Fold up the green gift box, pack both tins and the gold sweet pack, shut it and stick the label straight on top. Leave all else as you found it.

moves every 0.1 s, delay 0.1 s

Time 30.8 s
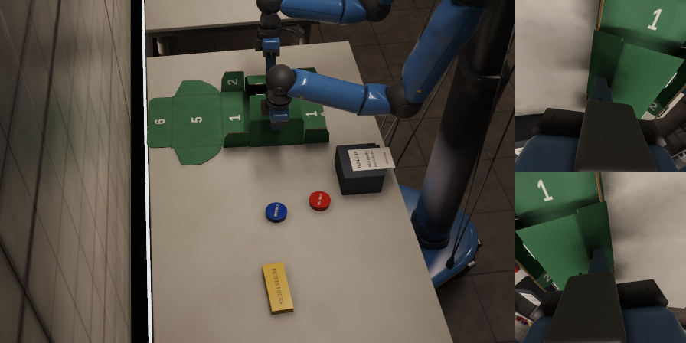C549 R510834638502597476494524597000e587790665 L514834583499597525494475597000e593789562

R500498509500500500540 L501498491500500500540
R499496520500500500540 L502496481500500500540
R498494529500500500540 L502494471500500500540
R498493535500500500540 L502493464499500500540
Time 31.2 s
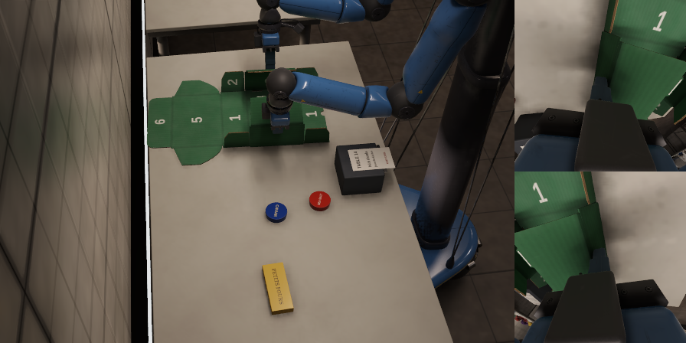C549 R510832646502597476494524597007e587790667 L514832575499597525494475597000e594789561

R498494539501500500540 L503493461498500500540
R498495541503498500540 L503492461498501502540
R498500545505488502540 L504479460498507508540
R500505547507478504537 L505465464498515514531
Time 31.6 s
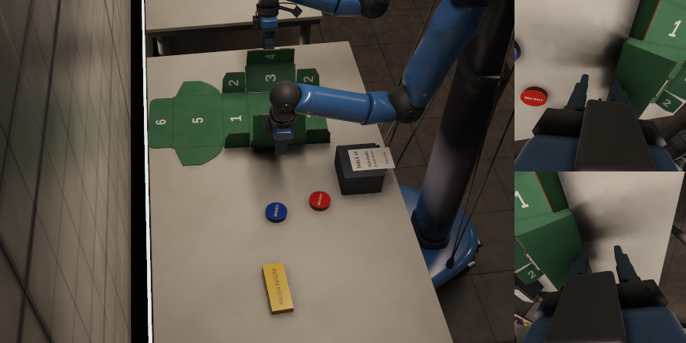C549 R509831664502598479486521597065e585789670 L515827557494597523500477597058e595789557

R508505538507473505500 L502464488495520515500
R519502523507472505500 L496470515491522514500
R532498501507473504500 L491479538489523513500
R542494481506474504500 L489488552489523511500
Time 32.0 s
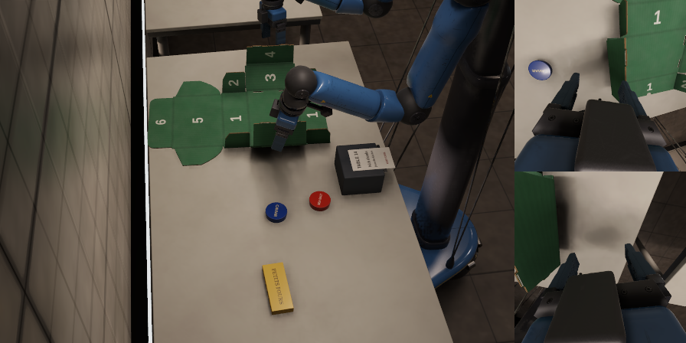C549 R517831674502600490447509584088e593791670 L514813561480597516535492593074e598790559

R547493472506475504500 L491498556492525509500
R547492469505476503500 L493507555496527508500
R547492468505476503500 L495515554499529507500
R544493469504476502500 L496520552500530505500
